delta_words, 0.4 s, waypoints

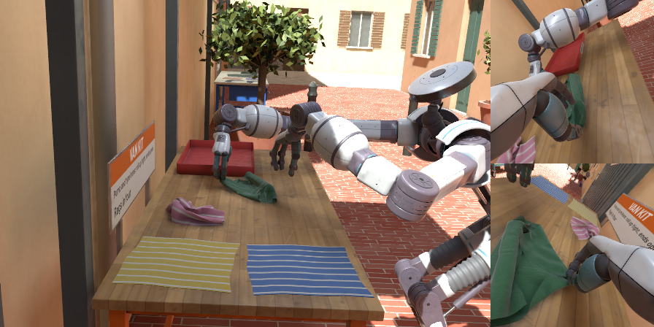R -69 557 1910, -1 100 -3, -17 -3 -98, 0, tips 21 56 150, 30 67 154, 5 68 153. L 169 472 1739, -2 100 2, 49 3 -87, 54, tips 21 -21 153, 30 -95 155, 5 -95 155. Base. Camera 1459, 1 26 97, 100 -4 0

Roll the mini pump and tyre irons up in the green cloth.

R left 13 down 23 away 2 tipaway 0 open 1t503517493i498486494m501494497 L right 0 open 1t500499500i500500500m500500500 B500500500
